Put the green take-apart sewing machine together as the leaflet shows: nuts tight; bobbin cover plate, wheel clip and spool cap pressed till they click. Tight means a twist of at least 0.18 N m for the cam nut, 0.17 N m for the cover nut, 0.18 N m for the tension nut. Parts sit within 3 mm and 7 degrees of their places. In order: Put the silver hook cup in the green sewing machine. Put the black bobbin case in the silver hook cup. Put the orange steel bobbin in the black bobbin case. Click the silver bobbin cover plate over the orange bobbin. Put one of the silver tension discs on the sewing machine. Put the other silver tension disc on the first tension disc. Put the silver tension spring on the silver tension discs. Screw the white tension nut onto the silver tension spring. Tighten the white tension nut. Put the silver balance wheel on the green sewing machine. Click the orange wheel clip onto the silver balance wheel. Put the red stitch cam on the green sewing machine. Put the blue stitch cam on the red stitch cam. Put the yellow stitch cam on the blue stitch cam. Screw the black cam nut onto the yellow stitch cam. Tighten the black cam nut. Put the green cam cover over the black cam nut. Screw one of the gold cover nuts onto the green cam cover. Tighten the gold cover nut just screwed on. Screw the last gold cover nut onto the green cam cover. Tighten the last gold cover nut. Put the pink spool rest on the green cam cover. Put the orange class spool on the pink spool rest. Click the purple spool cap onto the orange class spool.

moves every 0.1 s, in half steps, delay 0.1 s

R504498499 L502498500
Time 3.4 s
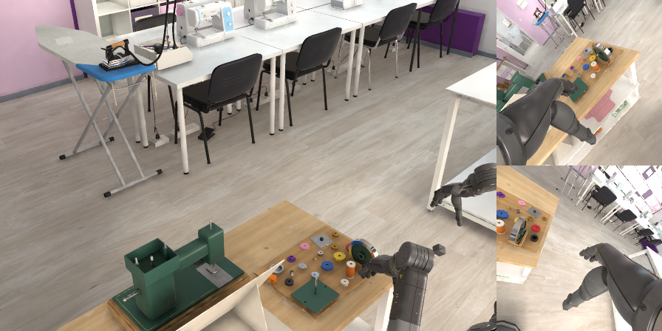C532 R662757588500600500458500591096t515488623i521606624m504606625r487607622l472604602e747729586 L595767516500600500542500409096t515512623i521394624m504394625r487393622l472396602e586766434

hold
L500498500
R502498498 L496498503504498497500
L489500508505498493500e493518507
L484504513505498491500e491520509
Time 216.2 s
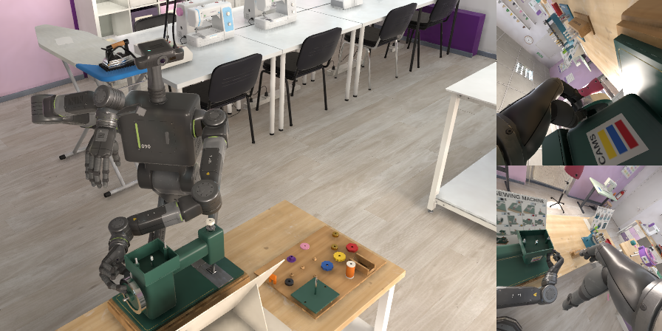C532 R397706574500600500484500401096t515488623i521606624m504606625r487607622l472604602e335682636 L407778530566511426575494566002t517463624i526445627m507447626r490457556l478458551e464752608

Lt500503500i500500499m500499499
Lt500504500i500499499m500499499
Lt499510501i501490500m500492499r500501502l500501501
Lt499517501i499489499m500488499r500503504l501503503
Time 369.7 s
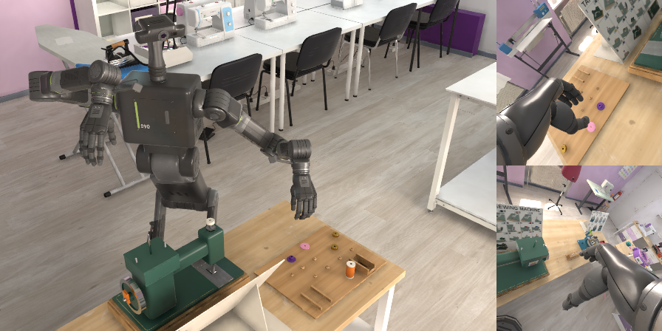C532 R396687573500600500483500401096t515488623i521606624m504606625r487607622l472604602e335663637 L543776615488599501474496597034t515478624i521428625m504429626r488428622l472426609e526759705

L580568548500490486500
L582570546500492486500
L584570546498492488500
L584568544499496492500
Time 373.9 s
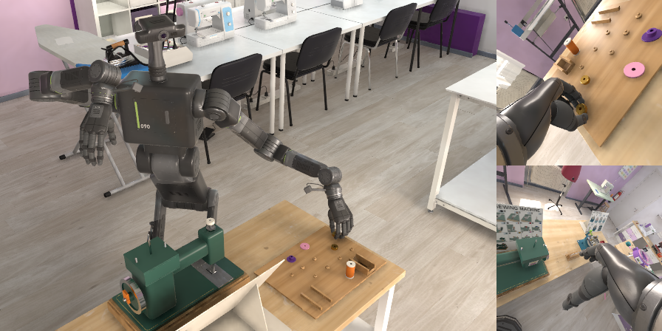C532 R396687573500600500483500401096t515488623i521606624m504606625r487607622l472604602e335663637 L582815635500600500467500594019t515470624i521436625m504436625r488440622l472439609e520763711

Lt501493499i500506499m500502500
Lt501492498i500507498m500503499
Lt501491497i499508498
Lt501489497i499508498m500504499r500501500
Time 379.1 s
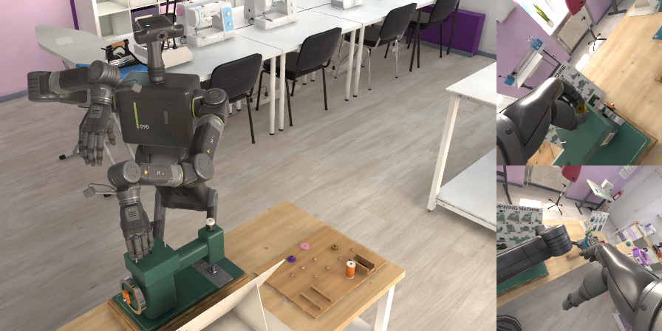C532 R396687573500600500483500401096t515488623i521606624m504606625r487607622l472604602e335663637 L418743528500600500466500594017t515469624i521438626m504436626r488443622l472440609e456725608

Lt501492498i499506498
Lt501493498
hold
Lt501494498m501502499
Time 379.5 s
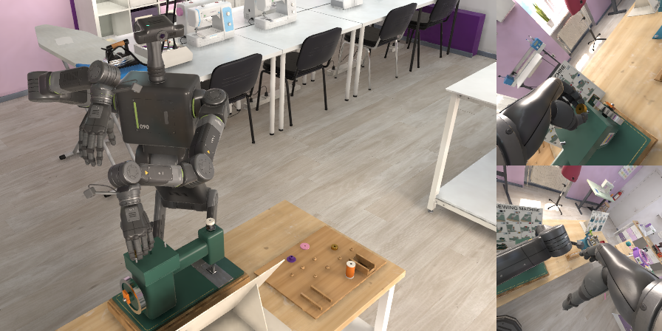C532 R396687573500600500483500401096t515488623i521606624m504606625r487607622l472604602e335663637 L418743528500600500466500594017t515469624i521437626m504437626r488443622l472440609e456725608

L503496504t501493498
L503496506t501492498
Lt501490498i500506498
Lt501489497i500507498
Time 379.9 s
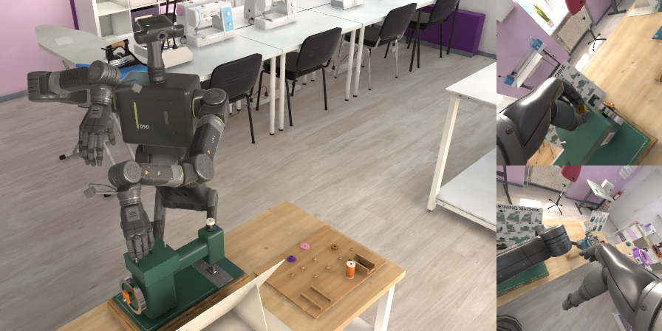C532 R396687573500600500483500401096t515488623i521606624m504606625r487607622l472604602e335663637 L418743528500600500467500594018t515470624i521438625m504437625r488443622l472440609e456726608

Lm500502499
hold
Lt501490498
hold
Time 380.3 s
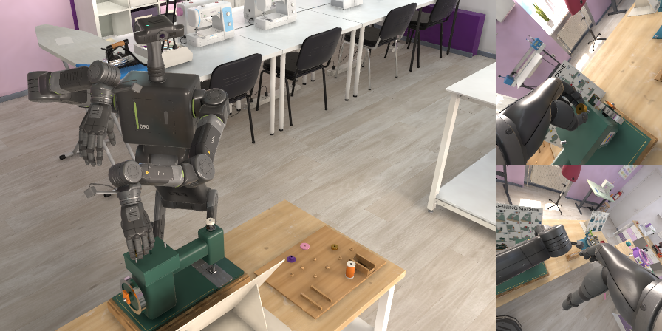C532 R396687573500600500483500401096t515488623i521606624m504606625r487607622l472604602e335663637 L418743528500600500466500594017t515469624i521438626m504436625r488443622l472440609e457726608

hold
hold
L500498502t501492498i500507498
L500502502i500506498
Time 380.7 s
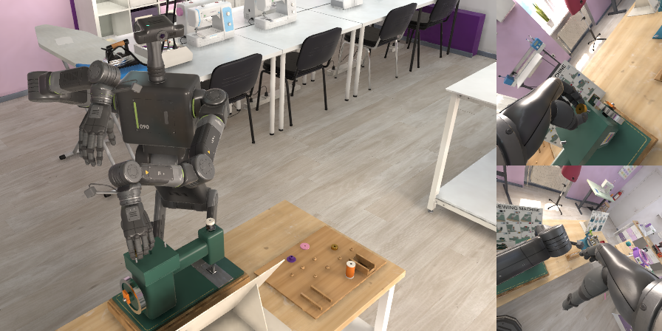C532 R396687573500600500483500401096t515488623i521606624m504606625r487607622l472604602e335663637 L418743528500600500466500594017t515469625i521438626m504436625r488443622l472440609e457726608

L498506502t500493498
L498508502
L500508502
L500506502t501492498
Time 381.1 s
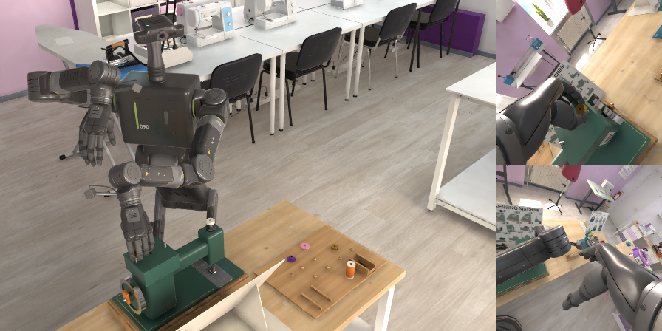C532 R396687573500600500483500401096t515488623i521606624m504606625r487607622l472604602e335663637 L418744528500600500467500594018t515470625i522438625m504436625r488443622l472440609e456726608

L501506504
L501506504t502491497
L500508502
L500508502i499507498
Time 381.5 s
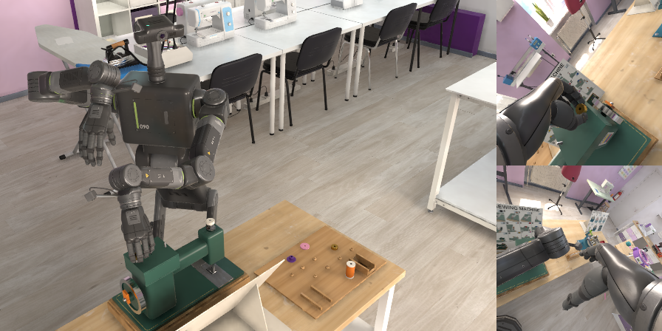C532 R396687573500600500483500401096t515488623i521606624m504606625r487607622l472604602e335663637 L418746528500600500466500594017t515469624i522438625m504436625r488443622l472440609e457728608

L500508502t501490498e506500499
L501506504t501488497i499508498m500503499
hold
hold
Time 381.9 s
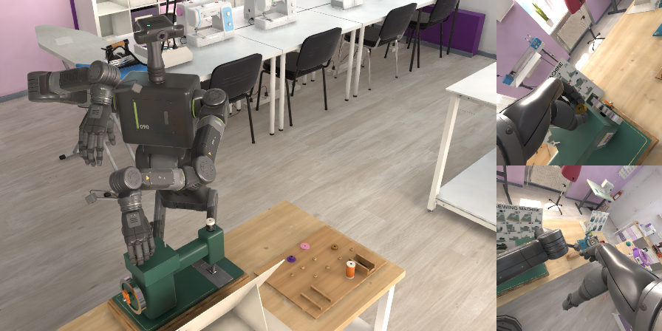C532 R396687573500600500483500401096t515488623i521606624m504606625r487607622l472604602e335663637 L418748528500600500467500594017t515469624i521438625m504437625r488443622l472440609e458728608

L500498502t501490497
Lt500495499i500504499m500501500
L501498504t500501500i500499500m500499500
L498498500r500499500l500499500
L487498482t500502500i500498500m500498500r500498500l500498500
L481498467t500502500i500498500m500498500r500497500l500497500
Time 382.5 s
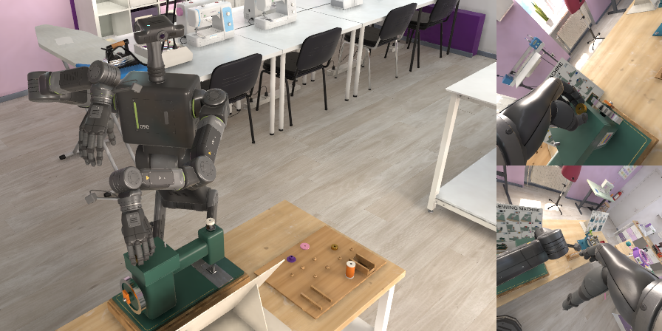C532 R396687573500600500483500401096t515488623i521606624m504606625r487607622l472604602e335663637 L418748527500600500466500594020t515471624i521436626m504435625r488442622l472440609e457728608

L516496483t501502500i500496500m500496500r500495500l500495500
L557496515t501501499i500496500r500491500l500492500
L552498549t499502499r500491500l500491500
L518500562t492499499
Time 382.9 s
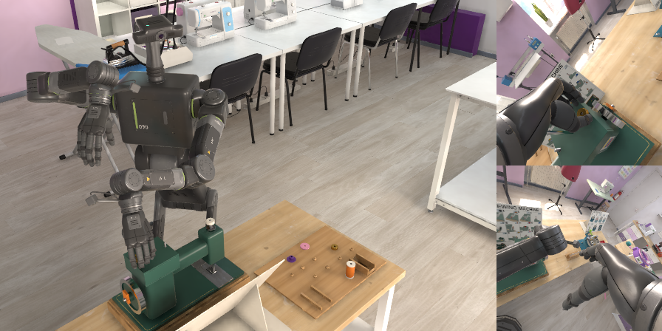C532 R395687573501600500483500401096t515488623i521606624m504606625r487607622l472604602e335663637 L421748526500600500467500594032t522479625i521432626m504432625r488435622l472433609e458726608

L459498537t495497499
L426498495t498499500
L439498459t500499500
L482498446i500508499
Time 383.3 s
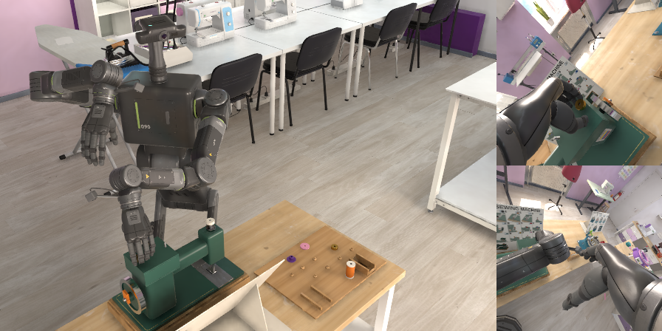C532 R398687573500600500483500401096t515488623i521606624m504606625r487607622l472604602e335663637 L416748529500600500466500594033t514475624i521428626m503427626r488431622l472429609e457730609

L542496473i500502499m501504499
L577496512m500501500
L558498550i500499500
L518500562t493497500e534540509
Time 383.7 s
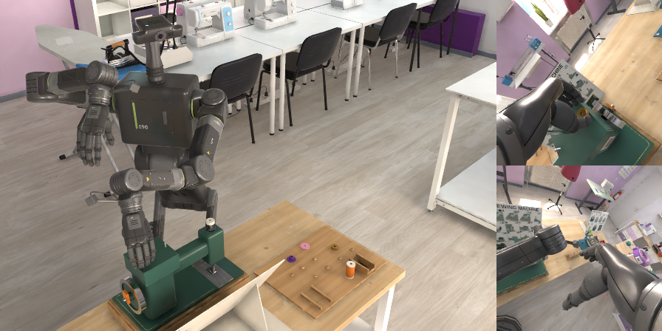C532 R395687573501600500483500401096t515488623i521606624m504606625r487607622l472604602e335663637 L421748526500600500467500594033t520479625i521432625m504431625r488431622l472429609e457727608

L455498535l501500500
L422500494t499499500
L437498457t501500500
L482498446t501500500i501508499
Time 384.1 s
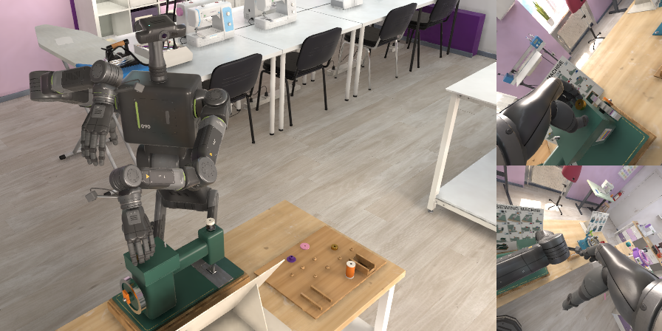C532 R398687573500600500483500401096t515488623i521606624m504606625r487607622l472604602e335663637 L418748530500600500465500594033t514475624i520425626m504430626r488431622l473428609e457729609

L542496473i500502500m501504499
L577496512
L556498550
L515498560t493497500
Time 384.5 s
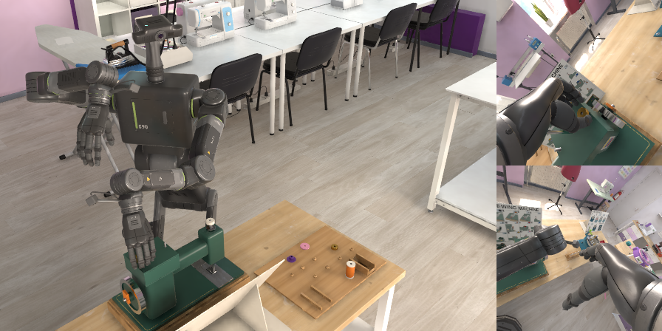C532 R395687573501600500483500401096t515488623i521606624m504606625r487607622l472604602e335663637 L421748526500600500467500594033t520479625i521432626m504432625r488431622l473428609e458727608

L455498533
L422498492t499499500
L436498455
L480498446i501507499
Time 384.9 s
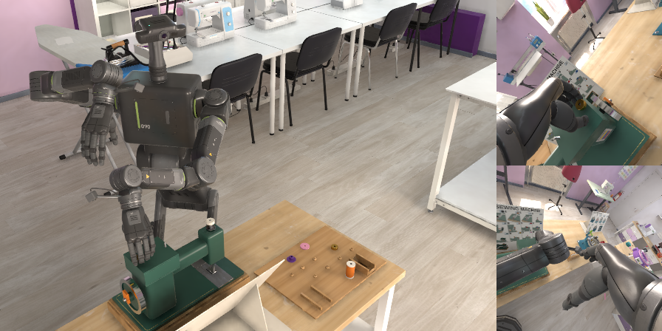C532 R398687573500600500483500401096t515488623i521606624m504606625r487607622l472604602e335663637 L416748529500600500466500594032t514475625i521428626m504427626r488431622l473429609e457730609

L542496473
L577496512
L558498550i500499500e565552504
L518500562
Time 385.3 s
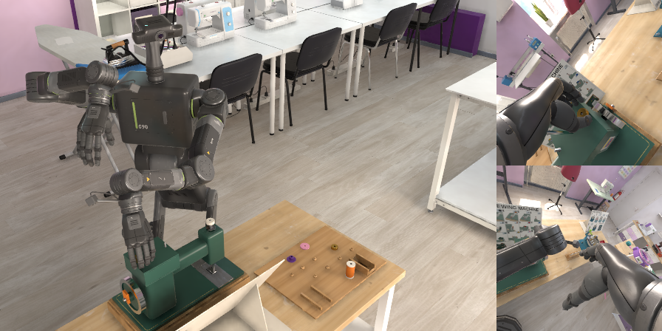C532 R395687573501600500483500401096t515488623i521606624m504606625r487607622l472604602e335663637 L421748526500600500467500594033t520479625i521432626m504432625r488431622l473429609e457727608

L453498534
L422498492
L436496455i501503500
L480498446i501508499m500501500
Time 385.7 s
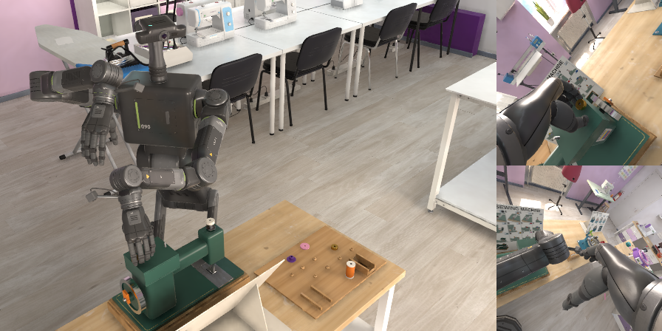C532 R398687573500600500483500401096t515488623i521606624m504606625r487607622l472604602e336663637 L416748529500600500465500594033t515475625i521428626m504428626r488431622l473429609e457729609

L540496472i500502500m500504499
L575496513m500501500
L556498550
L518500562m500499500
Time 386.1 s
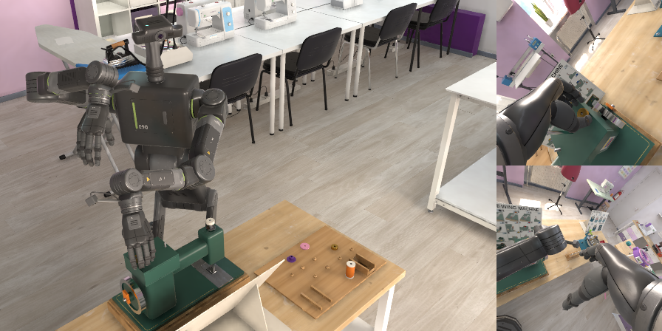C532 R395687573501600500483500401096t515488623i521606624m504606625r487607622l472604602e335663637 L421748526500600500467500594033t519479625i521431626m504432625r488431622l473429609e458727608

L453498534
L422498492
L436496455i501502499
L479498445i501508499m500501500
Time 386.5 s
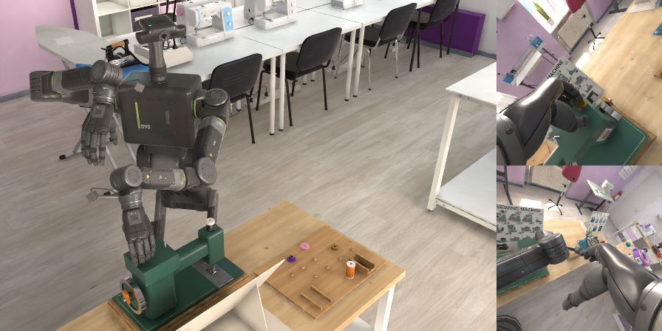C532 R398687573500600500483500401096t515488623i521606624m504606625r487607622l472604602e335663637 L418748531500600500465500594033t515475625i520424627m504430626r488431622l473429609e457730609

L538496472i500502499m501504499
L575496513e568532498
L558498550
L515500560
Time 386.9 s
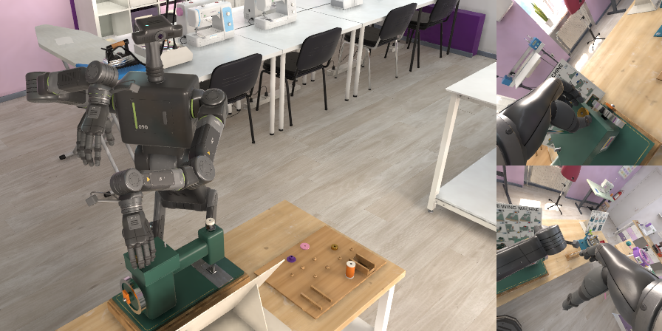C532 R395687573501600500483500401096t515488623i521606624m504606625r487607622l472604602e335663637 L421748526500600500467500594032t519479625i521432625m504431625r488431622l473429609e458727608

L453498534
L420498492
L434496455i501502500
L477498445i501508500
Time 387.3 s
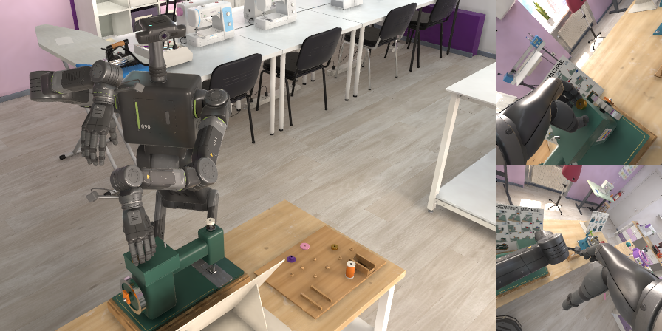C532 R398687573500600500483500401096t515488623i521606624m504606625r487607622l472604602e335663637 L416749529500600500465500594033t515475625i521428626m504428626r488431622l473429609e458730609

L540496472i500502500
L575494513
L556498550
L515498560i500499500
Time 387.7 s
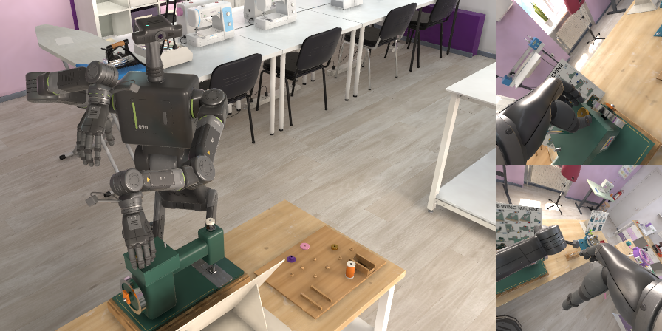C532 R395687573501600500483500401096t515488623i521606624m504606625r487607622l472604602e335663637 L421748526500600500467500594032t519479625i521432625m504431625r488431622l473429609e458727608

L452498532
L420498492
L436496455
L479496445i501508499
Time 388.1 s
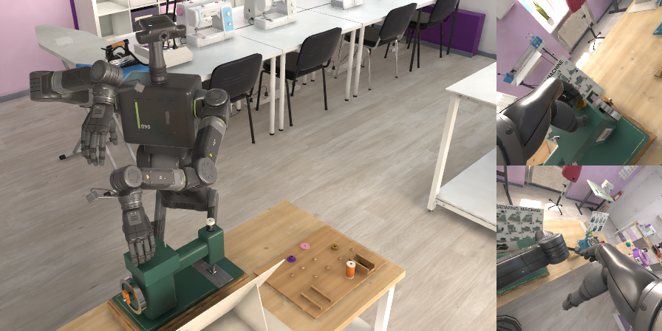C532 R398687573500600500483500401096t515488623i521606624m504606625r487607622l472604602e336663637 L416749529500600500465500594033t515475625i521428626m504427626r488431622l473429609e457730609

L538496472i500502500
L575496513e568532498
L556498550
L515498560
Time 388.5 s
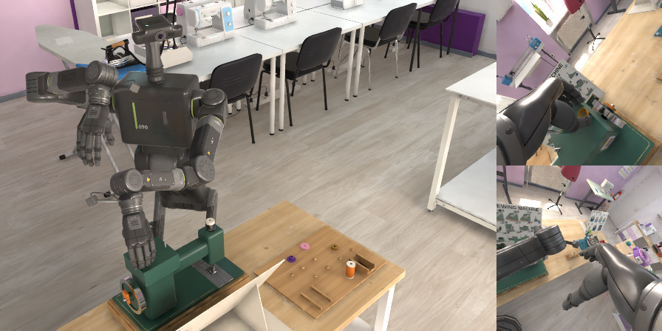C532 R395687573501600500483500401096t515488623i521606624m504606625r487607622l472604602e335663637 L421748527500600500467500594033t519479625i521431626m504431625r488431622l473429609e458727608

L450498532
L422498492
L434496455
L479496445i501508499
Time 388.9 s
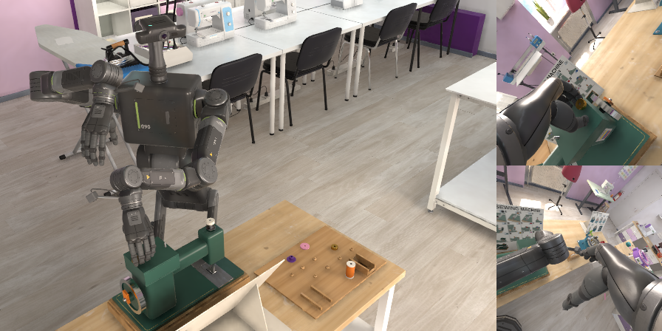C532 R397687573500600500483500401096t515488623i521606624m504606625r487607622l472604602e335663637 L416749529500600500465500594033t515475625i521428626m504428626r488431622l473429609e458730609

L538494472i500502499
L576494507
L566498520i500499500
hold
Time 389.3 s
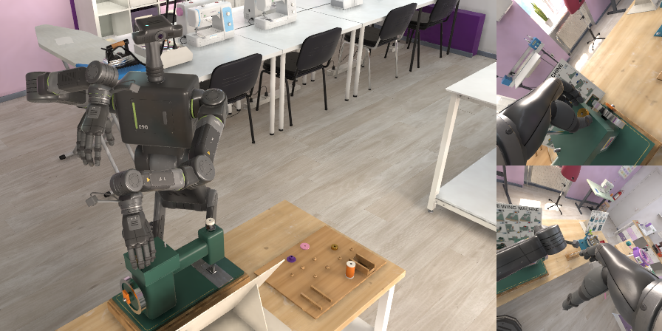C532 R395687573501600500483500401096t515488623i521606624m504606625r487607622l472604602e335663637 L421748526500600500467500594034t520481625i521432625m504431625r488431622l473429609e458727608

Lt496494499
Lt500498499
hold
Lt501501500
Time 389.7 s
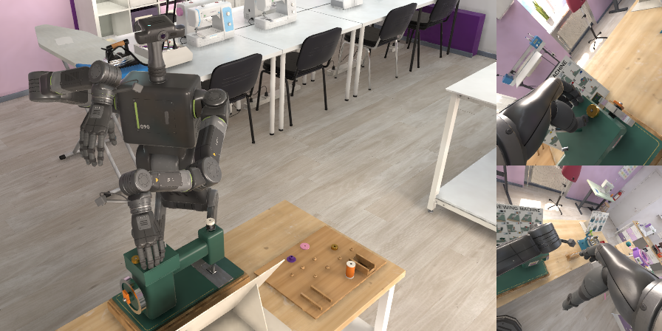C532 R397687573500600500483500401096t515488623i521606624m504606625r487607622l472604602e335663637 L425749526500600500466500594028t514474624i521431625m504431625r488431622l473429609e462729608

hold
L499496504
L499496504
hold
